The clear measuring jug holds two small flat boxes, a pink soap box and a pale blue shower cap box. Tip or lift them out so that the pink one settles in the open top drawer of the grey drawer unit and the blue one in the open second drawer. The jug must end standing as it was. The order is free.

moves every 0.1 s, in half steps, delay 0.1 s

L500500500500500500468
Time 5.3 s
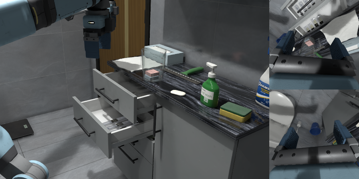C524 R472553446500600500522500598094e423522360 L468559572500600500522500598094e388546623

L511508504496506495500e488486507
L530522509489516486500e475456514
L541530514484522479500e471440515
L545532516486524478500e474442512
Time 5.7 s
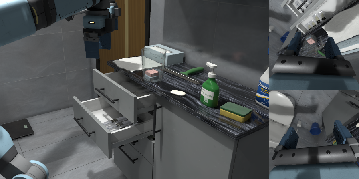C524 R472553446500600500522500598094e423522360 L472562574506600495530503595062e386542624

L545530516486524478500e479446509
L545530516484524477500e484452505
L544530514484526477500e488468501
L544530514484524477500e497484502
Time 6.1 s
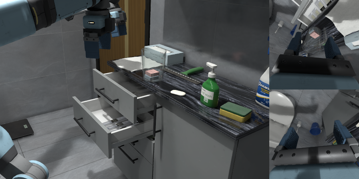C524 R472553446500600500522500598094e423522360 L482569577520596481548507588062e381531626

L545530516484524477500e500500500
L545530516484524477500e506518498
L544530514484524479500e508538497
L544530514484524479500e511560494
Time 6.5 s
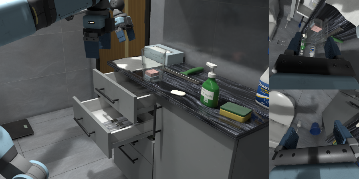C524 R472553446500600500522500598094e423522360 L491576580531589465565507576062e381532626

L542530515484524477500e514582489
L541530514486524478500e518586484
L541530514486522478500e521582478
L543528512486522478500e526582472
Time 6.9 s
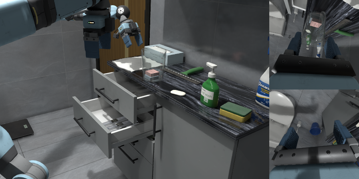C524 R472553446500600500522500598094e423522360 L501582584536578449579504562062e384549624

L530522509488518484500e520558477
hold
hold
hold
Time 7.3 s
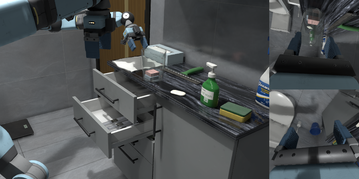C524 R472553446500600500522500598094e423522360 L506586585537570440585500553062e389561619

hold
L512520486
L521538468
L523544462
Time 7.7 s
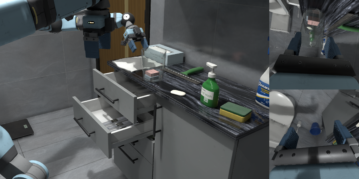C524 R472553446500600500522500598094e423522360 L507589583537571440585500553062e390562619

L521540466502500499460
L512524480502500499460
L505508494500500500460
L500502500500500500463
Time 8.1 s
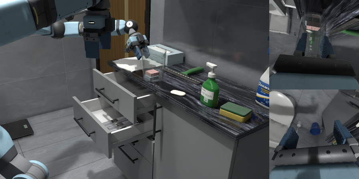C524 R472553446500600500522500598094e423522360 L511596577538571440585500553026e394569614

hold
L500500500
hold
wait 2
L498468501
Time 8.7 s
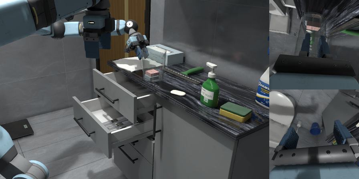C524 R472553446500600500522500598094e423522360 L511596577538571440585500553022e394569614

L496438505504500502500
L493436521512502506500
L487452535520502510500
L483466546526502510500
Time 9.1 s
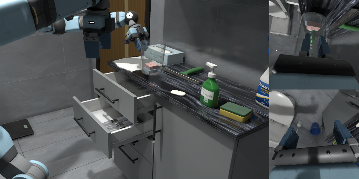C524 R472553446500600500522500598094e423522360 L510586579535575444585500553022e395564616

L479472552530504512500
L481472553530504512500
L482472552530504512500
L481474553531504514500
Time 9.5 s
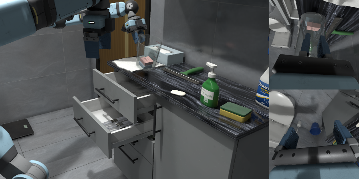C524 R472553446500600500522500598094e423522360 L505579592525590464587496550022e396556618

L479474552531504514500
L479476552530504512500
L481478553531504511500
L482484555533504513500
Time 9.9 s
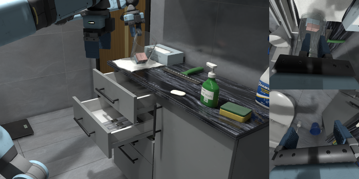C524 R472553446500600500522500598094e423522360 L501574604514598487589494546022e397551619

L480490556531504511500
L480496556531504511500
L479500557533502510500
L479502557533502510500
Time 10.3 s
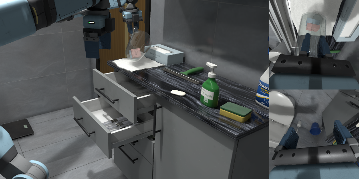C524 R472553446500600500522500598094e423522360 L496572616504599512591491541022e397548619

L480502556533502510500
L480502556533502510500
L480502556533502510500
L480502556533502510500
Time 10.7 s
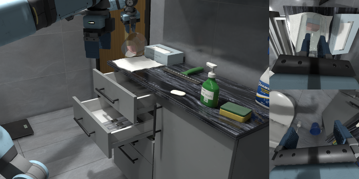C524 R472553446500600500522500598094e423522360 L492573627498594534592488538022e394545621

L480502556533502510500
L480502556533504510500
L481500553530502509500
L488498530519502505500
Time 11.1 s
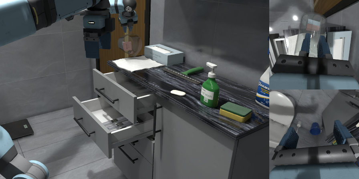C524 R472553446500600500522500598094e423522360 L487573640492582557593487533022e392543622

L496500508
L500498500500500500500
hold
L502498496503500500500
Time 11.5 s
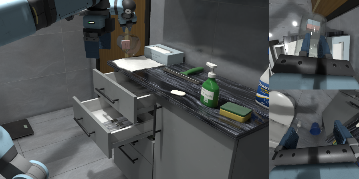C524 R472553446500600500522500598094e423522360 L486573644490577563594486531022e390542623

L505500481516498505500
L509498463527496509500
L511498456530496509500
L512498460527496509500
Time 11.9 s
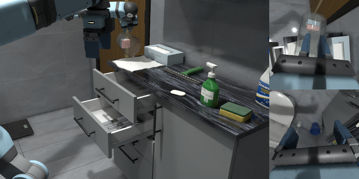C524 R472553446500600500522500598094e423522360 L487573639486567573594486531022e394545621

L508498468523496507500
L506498475516496505500e523508487
L507498479514498505500e518484494
L505496484512498503500e516466498
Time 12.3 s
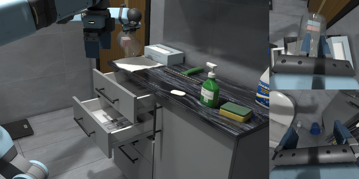C524 R472553446500600500522500598094e423522360 L489573633481555581594486531022e400550617

L503496488510500503500e514460499
L501498492510500503500e512462499
L501498494510498503500e510472497
L500498497507498502500e510478497
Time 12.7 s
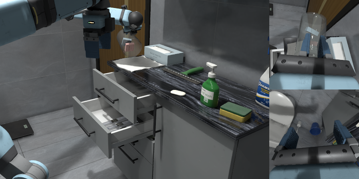C524 R472553446500600500522500598094e423522360 L490572630479547586594486531022e403542617

L500498503507500502500
L498498507
L494498512504498502500
L493498521507498502500
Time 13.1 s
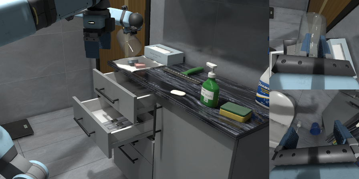C524 R472553446500600500522500598094e423522360 L489572631478543587594486531022e404539617

L492498529507500502500
L489498534506500501500
L487496538506498501500
L485496537505498504500
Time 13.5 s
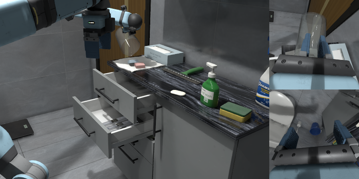C524 R472553446500600500522500598094e423522360 L487572638476539589594486531022e402539618

L492498522504500502500
hold
hold
hold
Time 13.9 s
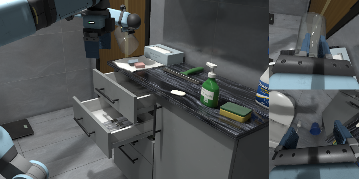C524 R472553446500600500522500598094e423522360 L486572642476537590594486531022e400538619

L500498500
hold
hold
L493488521486502495500
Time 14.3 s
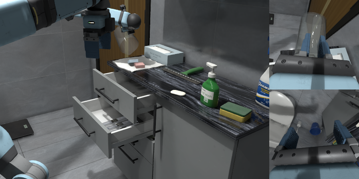C524 R472553446500600500522500598094e423522360 L486572642476537590594486531022e400538619

L488476540473504491500
L484470548466506489500
L486472541466506489500
L492474529469504489500
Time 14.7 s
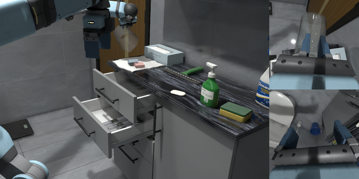C524 R472553446500600500522500598094e423522360 L483567650482557580594486531022e394535622

L499478511469502489500
L503482490467502490500
L511486471467502490500
L517490454467500490500
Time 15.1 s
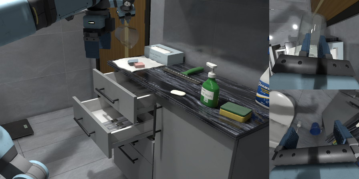C524 R472553446500600500522500598094e423522360 L483563651489577563594487533022e389533624

L520494441467500490500
L522494437467500490500
L522494434467500490500e513494497
L522494434467500490500e513494497
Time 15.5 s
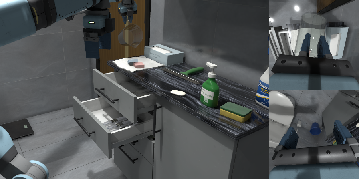C524 R472553446500600500522500598094e423522360 L487562640494589544593488535022e391533623

L522494434467500490500e512498496
L524498433466498489500e512500496
L526502432466498489500
L524508430466498489500
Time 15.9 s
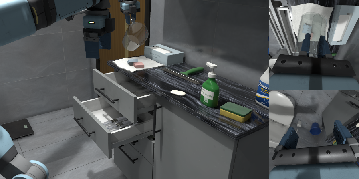C524 R472553446500600500522500598094e423522360 L493561623503599517591491539022e393532622

L524516430466496489500
L526522429467496487500
L526524429467494487500
L526524426467494487500
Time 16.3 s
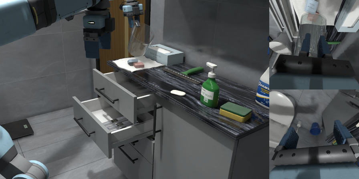C524 R472553446500600500522500598094e423522360 L499565607512599491590493544022e395533621

L528526428467494487500
L526528429467494487500
L524530430466496486500
L524538436468496485500
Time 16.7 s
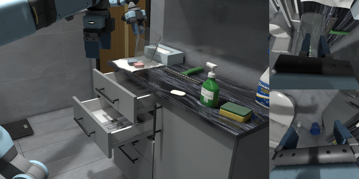C524 R472553446500600500522500598094e423522360 L505571592522592468587496549022e396535621

L521550446468496485500
L517562456469496486500
L513570467472496486500e498508501
L509566475476498488500
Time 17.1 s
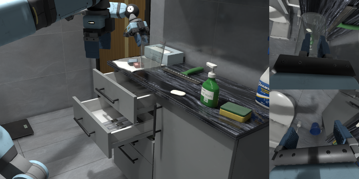C524 R472553446500600500522500598094e423522360 L510582580533579448585499552022e396538621

L506556485483498491500
L501546494
L499534498497500500540
L499520498
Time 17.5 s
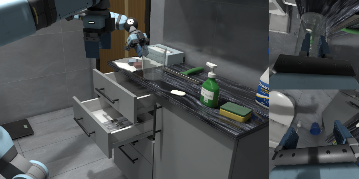C524 R472553446500600500522500598094e423522360 L511593577538571441584500554022e396541620

L500508500
hold
hold
hold
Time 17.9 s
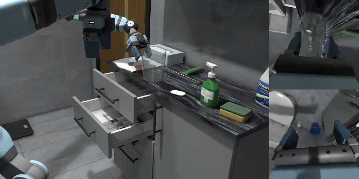C524 R472553446500600500522500598094e423522360 L511595577537571440585500553062e397541620

hold
hold
L479484534502500499514
L460470566504502502500
L460476569512506506500
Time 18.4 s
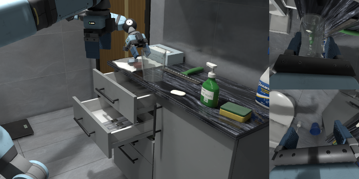C524 R473553446500600500522500598094e423522360 L508593582537572441585500553062e395540621

L475492555523510510500
L484504545530512512500
L487506545531512514500
L486506547531514514500
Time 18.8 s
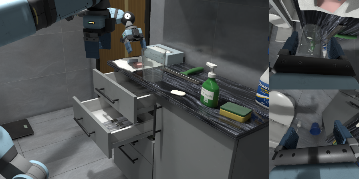C524 R472553446500600500522500598094e423522360 L502592594527583452589498546076e391537623

L484506545533514513500
L486508544533514513500
L486508544533514513500
L487506545533514513500
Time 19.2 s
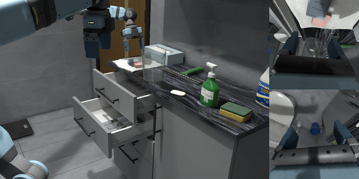C524 R472553446500600500522500598094e423522360 L499593604514595472593497536076e393538622

L486504547532512515500
L486504547532512515500
L488504543530512512500
L494502525518508506500
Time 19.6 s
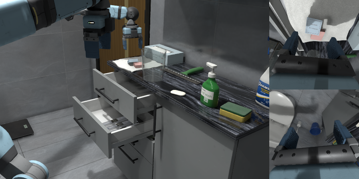C524 R472553446500600500522500598094e423522360 L496594615502600495597500526076e395538621

L499500508507504502500
hold
hold
L499514496486498495500
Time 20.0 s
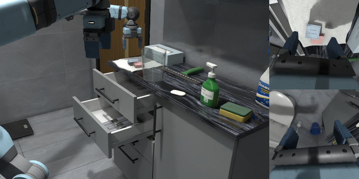C524 R472553446500600500522500598094e423522360 L495594617500600500597500523076e396538621

L499526493474498492500
L501528494469500493500
L501528494470500491500
L501528494473500491500
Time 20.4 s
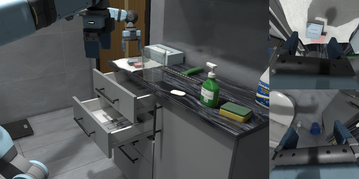C524 R472553446500600500522500598094e423522360 L495599616505598482597500524076e394539621

L501526494477500493500
L503530490485500497500
L503534488493500498500
L503534488
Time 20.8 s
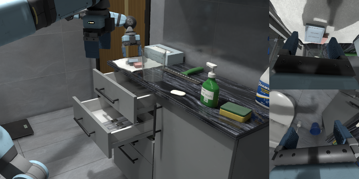C524 R472553446500600500522500598094e423522360 L495605614509594468597499524076e394540621

L503530490500500500471
L502518493
L500506497
hold
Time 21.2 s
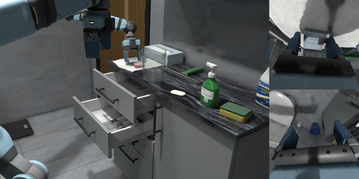C524 R472553446500600500522500598094e423522360 L496611612509594467597499524055e395542621

hold
hold
L500500500500500500497
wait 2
L498468501500498500500
L494440499500494500500
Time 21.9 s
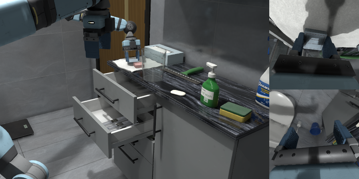C524 R472553446500600500522500598094e423522360 L496611612509594467597499524049e395542621

L481448492500486503500
L468476485501478504500
L461494482501470504500
L456502483501466504500
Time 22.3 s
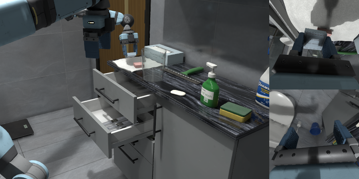C524 R472553446500600500522500598094e423522360 L492602610511594469594500534049e389537624

L455504482501466504500
L454504480502466506500
L455506482501466507500
L455506482499464506500
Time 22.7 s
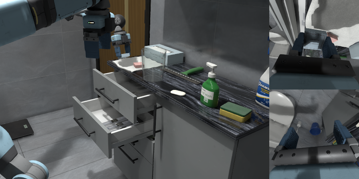C524 R472553446500600500522500598094e423522360 L484602606515595473584502555049e379532627

L455504482501464504500
L454504483502466506500e463484508
L454504483502466506500
L455504482501466504500
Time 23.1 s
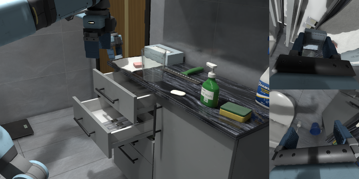C524 R472553446500600500522500598094e423522360 L472604602518596480563505578049e371527629

L452506481501466504500
L452504481502466506500
L455504482502466506500
L455504482501464507500
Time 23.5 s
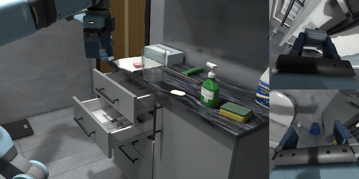C524 R472553446500600500522500598094e423522360 L462604598519597486540505591049e363522629

L454504483499464506500
L455506482501466504500
L455508482502466506500
L456512483502466506500
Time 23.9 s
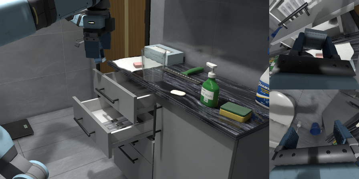C524 R472553446500600500522500598094e423522360 L452606594519598492514505599049e358518629

L461520485502464506500
L466530486502464506500
L472542486501466504500
L479550489501466504500
